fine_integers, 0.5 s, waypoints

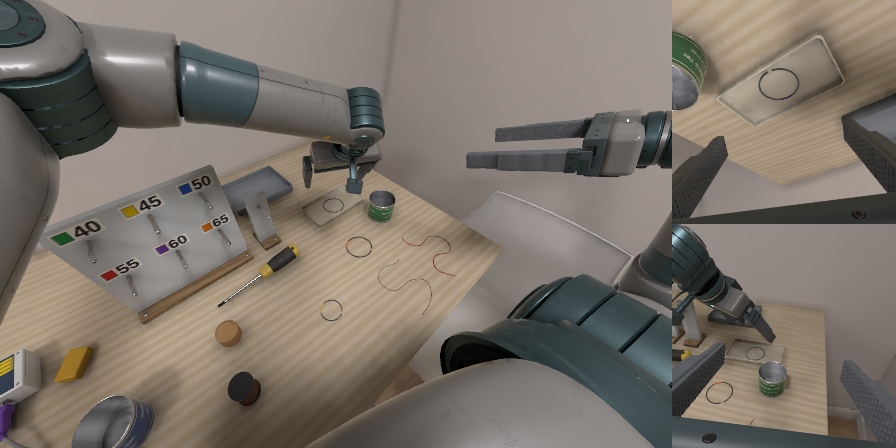R 342 -460 1067, 86 32 -40, 32 -95 -7, 128. L 577 -278 911, 56 -13 -82, 22 97 0, 128. Camera 124 -41 1287, 60 -32 -73, -47 -88 0
34175,-45953,106749,-24233,-3453,-15709,12800,57699,-27793,91126,2837,25183,-888,12800

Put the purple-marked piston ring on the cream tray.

done
